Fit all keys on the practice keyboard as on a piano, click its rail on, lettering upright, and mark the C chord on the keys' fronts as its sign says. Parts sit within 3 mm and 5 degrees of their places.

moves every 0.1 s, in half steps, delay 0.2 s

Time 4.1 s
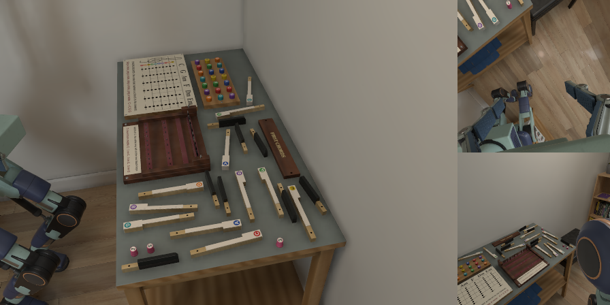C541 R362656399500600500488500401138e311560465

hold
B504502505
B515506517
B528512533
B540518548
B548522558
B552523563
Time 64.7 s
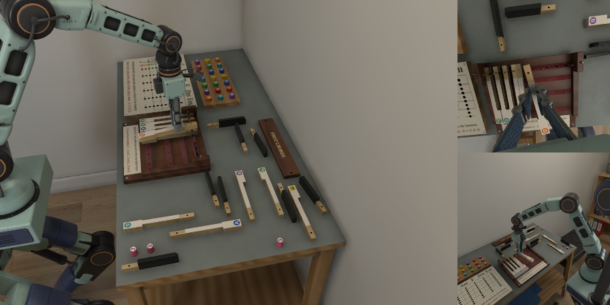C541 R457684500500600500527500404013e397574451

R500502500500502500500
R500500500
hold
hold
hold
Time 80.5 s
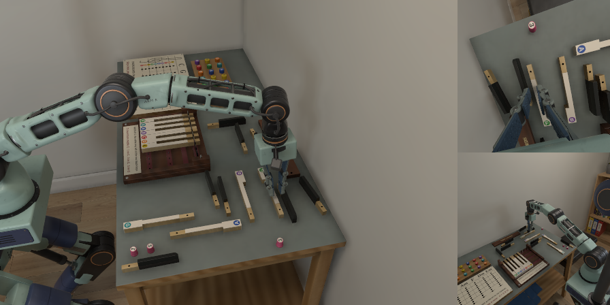C541 R531696438508600501403509479018e438616435

R500524502
hold
R500504500
hold
hold
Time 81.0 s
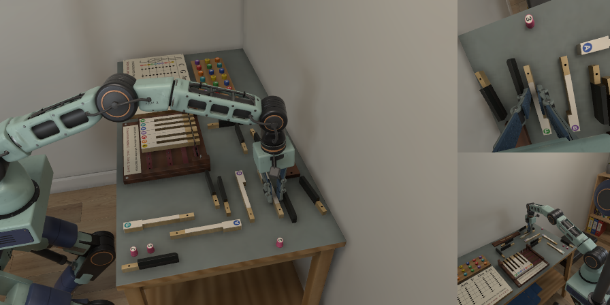C541 R531701438508600501403508479018e438617435

R500500500500500500482
hold
hold
hold
hold
hold
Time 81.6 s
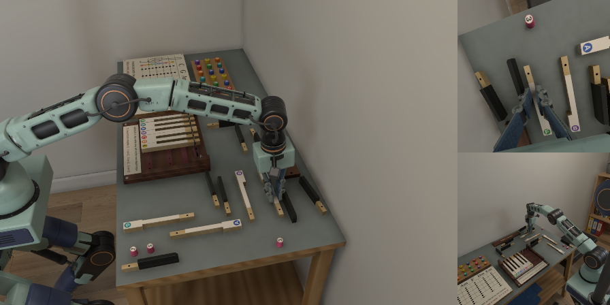C541 R531701438508600501403508479012e438617435

R500492500
R500478500
R496456502498498500500
R490432507498494500500
R469422524498480500500
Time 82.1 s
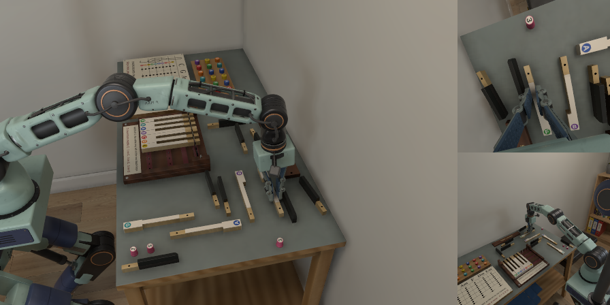C541 R531698438508600501403508479011e438615435

R438428543498462502500
R415448560496448504500
R406470567494442504500
R402488573496440504500
R400496573496438506500
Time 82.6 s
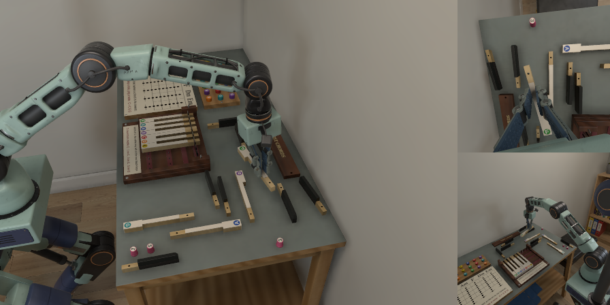C541 R517681449508600501414507449011e423593441

R402500571496438506500
R402500573496438504500
R402498571498438504500
R400500571498438506500
R400504573498440506500
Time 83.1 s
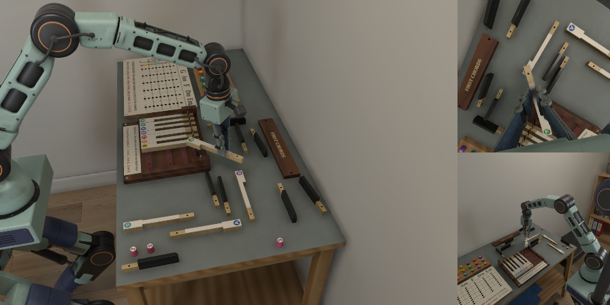C541 R490680469505600500457502410011e406578445

R402506573498440504500
R410512565500444504500
R429520550500456504500
R456524532500472504500
R479524517502486502500
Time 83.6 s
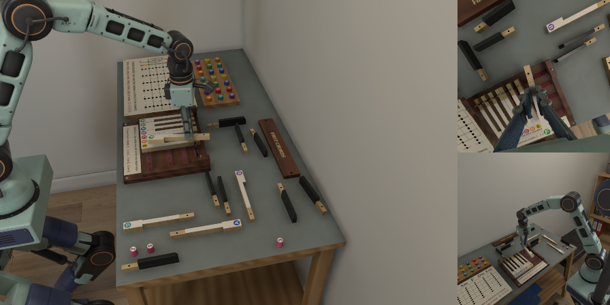C541 R464682488502600500512500401011e396572447

R494518506
hold
hold
hold
hold
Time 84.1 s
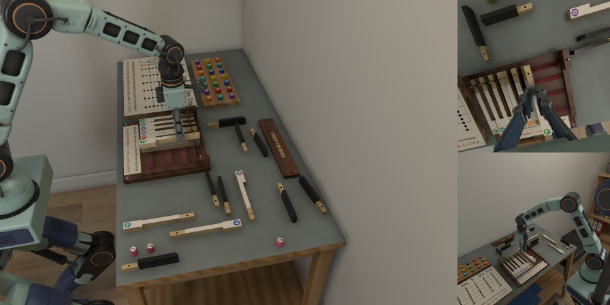C541 R460686491501600501521501402011e396573447

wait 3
R500502500
R500504498506498500500
R500504498510498499500
R500504496510498499500
R500506498506498498500
R500508500504498500500
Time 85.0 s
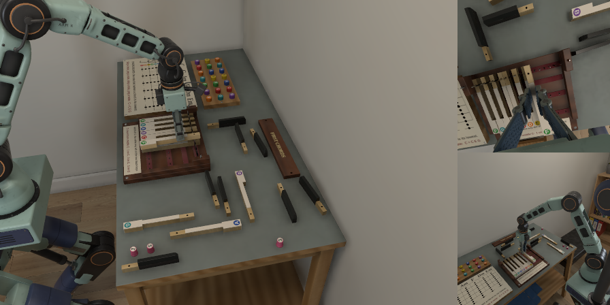C541 R460687491501600506522506403011e396572445

R500510500
R500512500
R500512500
R500510500
R500510500
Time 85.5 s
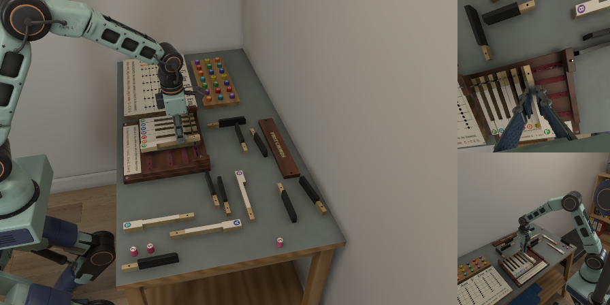C541 R460690491501600508523508403011e397572445

R500510500
R500510500
R502508500500500502500
R502508500498502504500
R502508502498502506500
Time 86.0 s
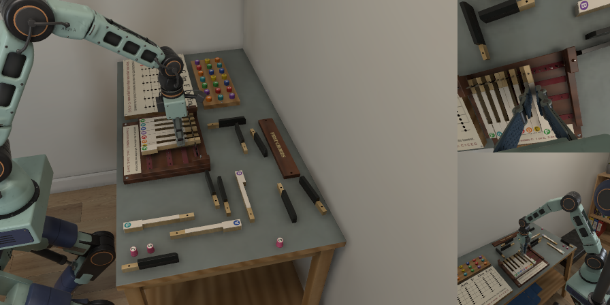C541 R460693491501600508523508403011e398573445

R500506502
R500504500
hold
hold
hold
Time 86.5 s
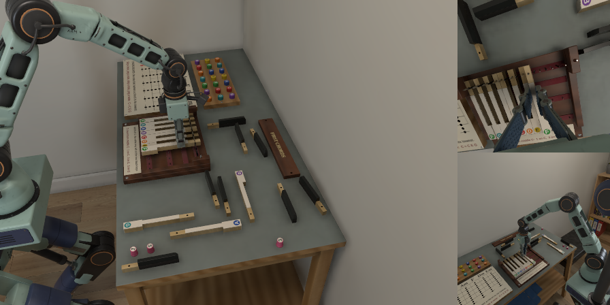C541 R460694491498600507522507403011e400575446

R500500500500500500513
hold
hold
hold
R500494496
R501484488
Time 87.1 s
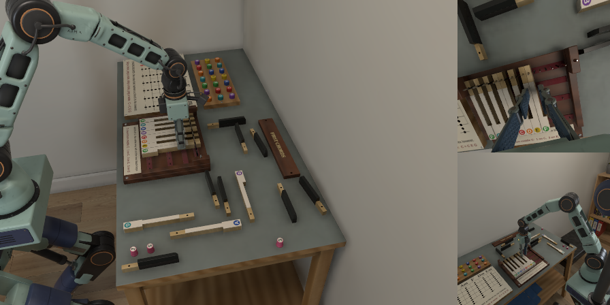C541 R460694491498600507522507403025e400575446

R500480470
R499484442498502500500
R500490416
R499492396496500500500
R500494386496500500500
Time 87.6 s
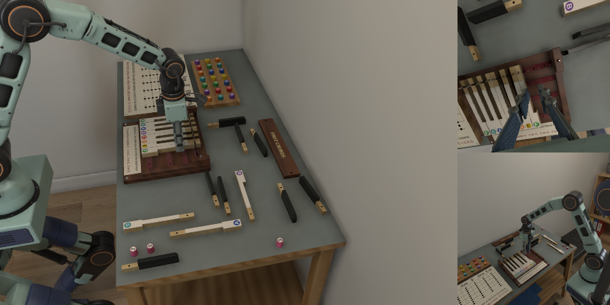C541 R460690479499600506521506402025e396571441

R500498386496500500500
R500500384496502500500
R498500386494502500500
R498502382
R498504382496500498500
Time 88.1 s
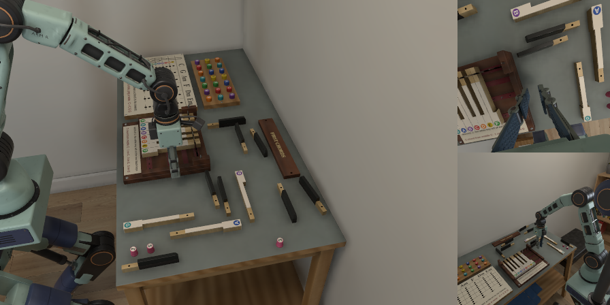C541 R459689448499600503521503402025e391567430

R500506394496500498500
R498510416494502500500
R501514444
R500516468498500500500
R501514488
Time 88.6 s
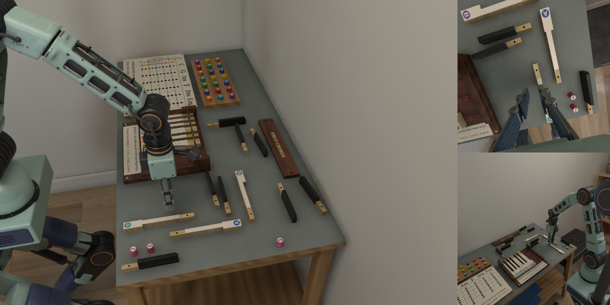C541 R459692422500600500520500402025e390566424

hold
hold
hold
hold
hold
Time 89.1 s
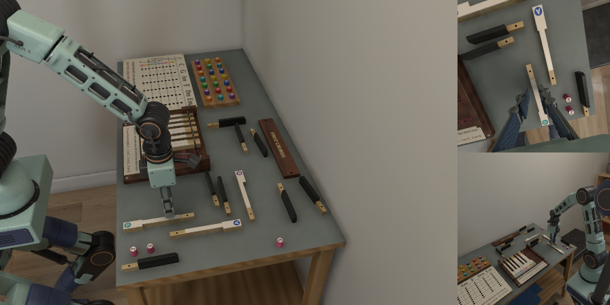C541 R459693421500600500520500402025e391566423

R500510498
R500518498
R500522498
R500520498
R500520498
R500518500
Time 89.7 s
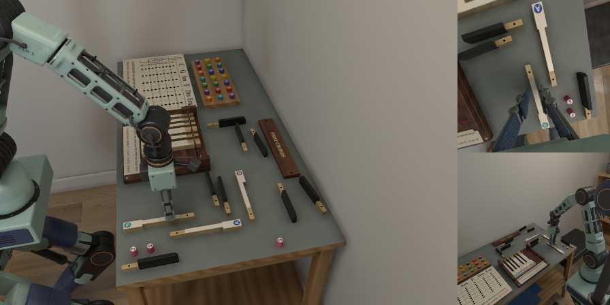C541 R459697420500600500520500402025e394568423

R500512500
hold
hold
hold
R500500500500500500475
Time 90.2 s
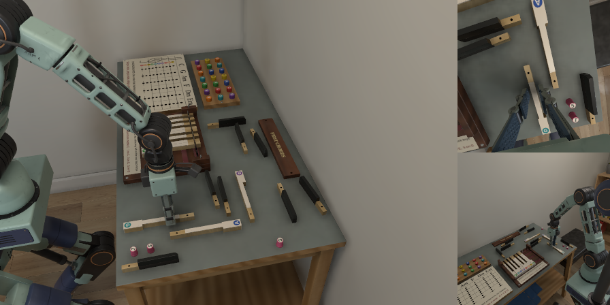C541 R459700420500600500520500402025e396569423

hold
hold
hold
hold
hold
R500492500
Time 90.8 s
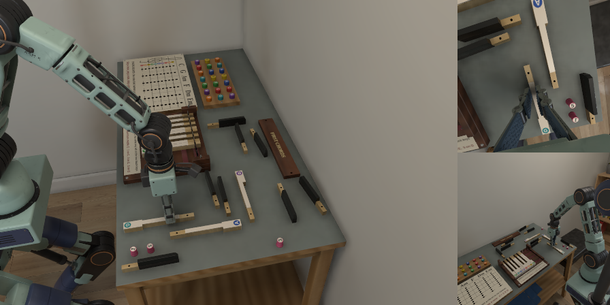C541 R459700420500600500520500402012e396569423

R500478502
R500456506
R501434512
R502424538
R502432576
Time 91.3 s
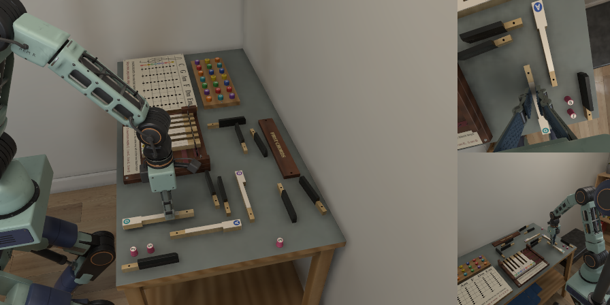C541 R459693421501600500520500402012e390566423

R502450606
R502472620
R503488626500498500500
R503498628
R503504626
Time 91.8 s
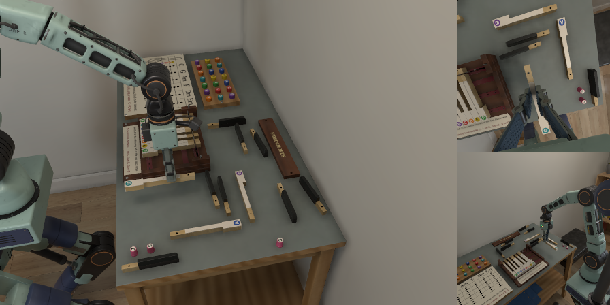C541 R460679446500600499520499402012e386565430

R503508628
R502514616
R501520592
R501522558
R501524526
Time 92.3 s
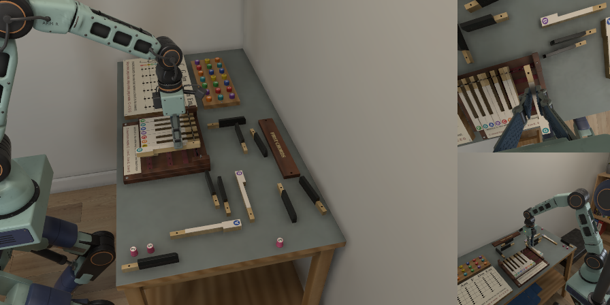C541 R461682481500600499521499402012e394570442

R502518508
hold
hold
R500500498
hold
